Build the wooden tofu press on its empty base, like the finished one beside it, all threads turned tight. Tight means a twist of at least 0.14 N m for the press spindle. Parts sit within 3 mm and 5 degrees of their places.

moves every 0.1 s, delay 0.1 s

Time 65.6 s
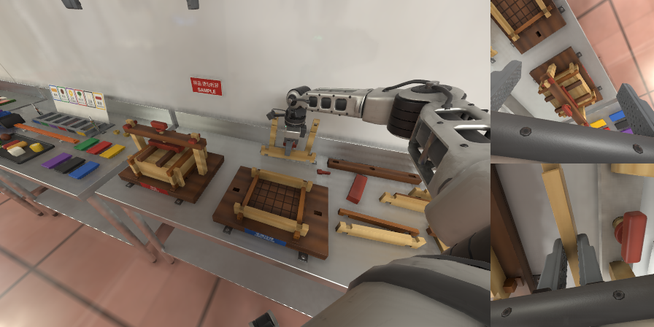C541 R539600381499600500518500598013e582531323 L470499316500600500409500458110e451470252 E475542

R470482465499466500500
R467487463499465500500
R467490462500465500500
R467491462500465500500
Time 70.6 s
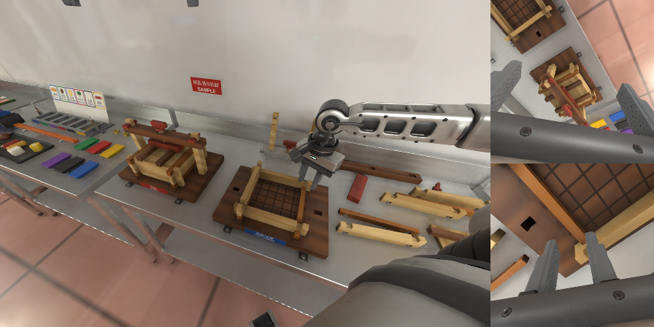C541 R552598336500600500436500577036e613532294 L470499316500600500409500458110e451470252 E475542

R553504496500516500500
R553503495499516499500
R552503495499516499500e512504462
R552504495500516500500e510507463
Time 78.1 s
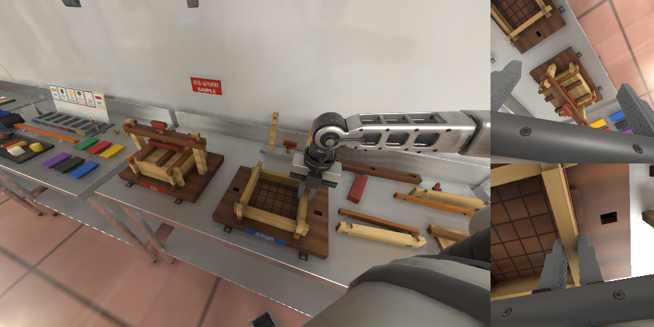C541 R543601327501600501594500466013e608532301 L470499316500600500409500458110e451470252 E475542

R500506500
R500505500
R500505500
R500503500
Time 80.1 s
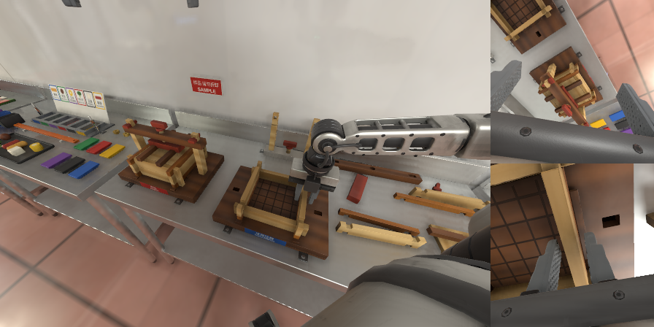C541 R543603327501600500594500466028e609533300 L470499316500600500409500458110e451470252 E475542

R528477502498488499500
R544490503497483498508
R553498504497481498500
R555502503497481499500e517505463 Le500500499
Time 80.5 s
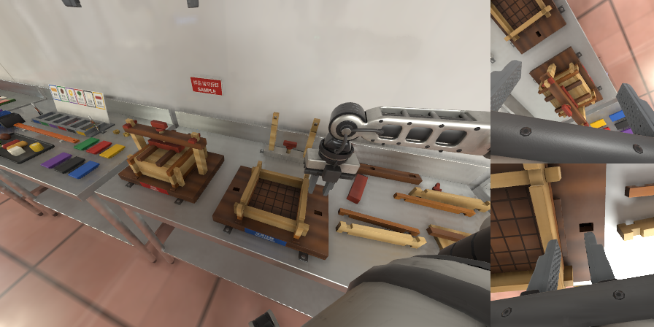C541 R557595328502600498599498485036e616532287 L470499316500600500409500458110e451470252 E475542

R555503504497481499500
R554502504497480498500
R555502504497480498500
R555502504497480498500
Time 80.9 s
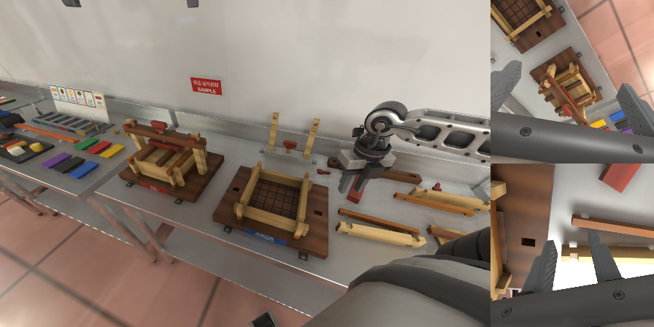C541 R580596330505600494599496514036e621533274 L470499316500600500409500458110e451470252 E475542

R554502504497480498500e504503481
R554502504497480498500e503503485
R554502504497480498500e502501489
R555502504497480498500e501499493
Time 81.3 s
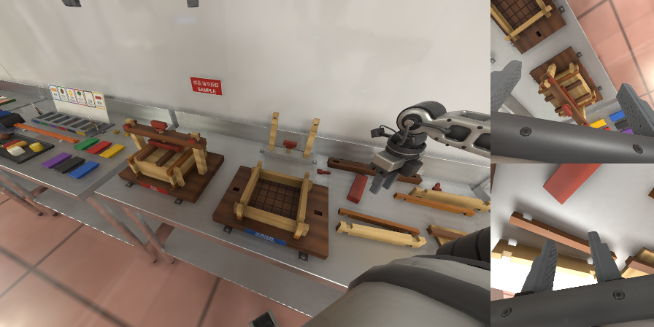C541 R604597331509599492591495542036e622534267 L470499316500600500409500458110e451470252 E475542

R554502505497480498500e501498495
R554502505498480498500e500499499
R554502505498479498500e500499501
R554502505497480498500e499499505
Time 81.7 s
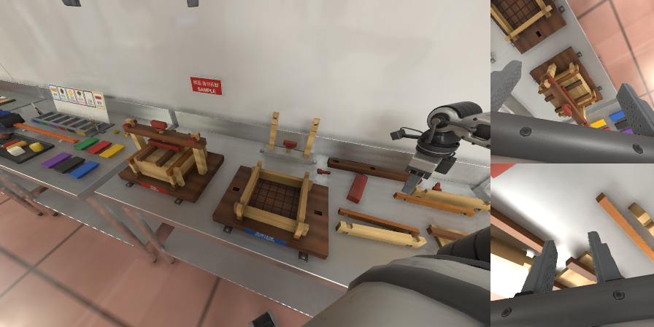C541 R627598333514599491575496566036e622534267 L470499316500600500409500458110e451470252 E475542

R554502505497480498500e499498510
R554502505497480498500e497499511
R554501505497480498500e497499517
R553501506497480498500e494499520
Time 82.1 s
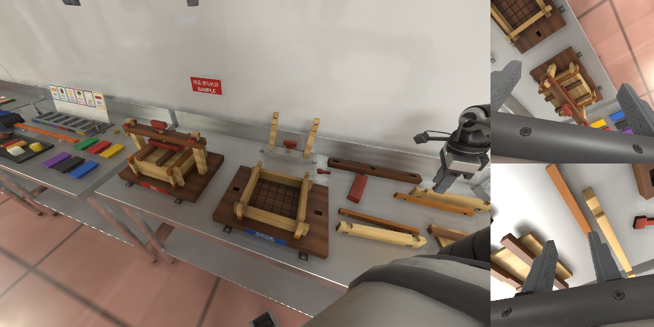C541 R651599335519598491553498585036e621533272 L470499316500600500409500458110e451470252 E475542

R547502505498482498500e495500524
R538502505499485498500e494500522
R522501503499491499500
hold
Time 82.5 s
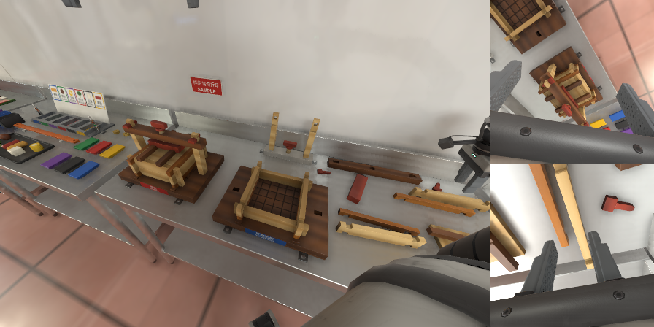C541 R670600336522597493531500595036e619533281 L470499316500600500409500458110e451470252 E475542

R500500502
R500500501
hold
R500503500500500500494
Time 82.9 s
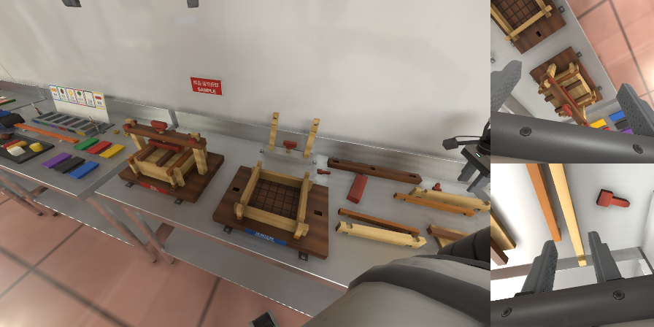C541 R670599336523597493530500595036e619533281 L470499316500600500409500458110e451470252 E475542

R499519500
R499535500
R500536500
R501526500
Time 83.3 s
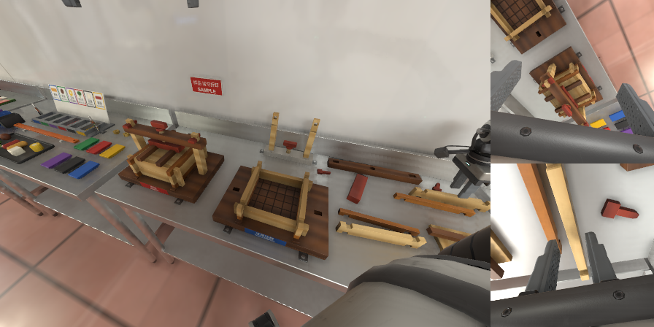C541 R670611336523597492530501595030e617534286 L470499316500600500409500458110e451470252 E475542

R501513500
R500504500
hold
R500500500500500500470
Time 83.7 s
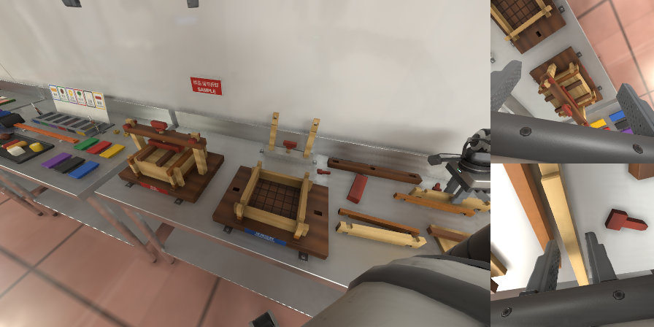C541 R670614336523597493530500595030e616534288 L470499316500600500409500458110e451470252 E475542

hold
hold
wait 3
R495487501
R488475503
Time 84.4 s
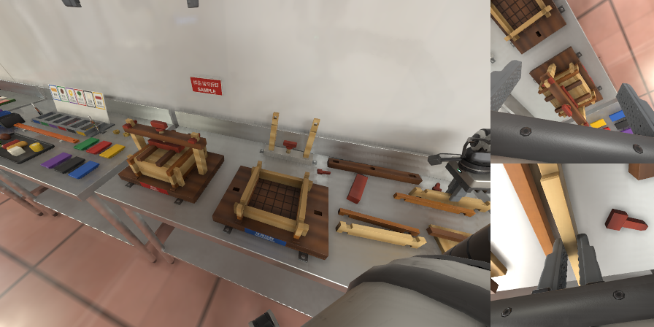C541 R670614336523597492530501595013e617534286 L470499316500600500409500458110e451470252 E475542

R475472506
R461477510500501500500
R453483512
R450489512
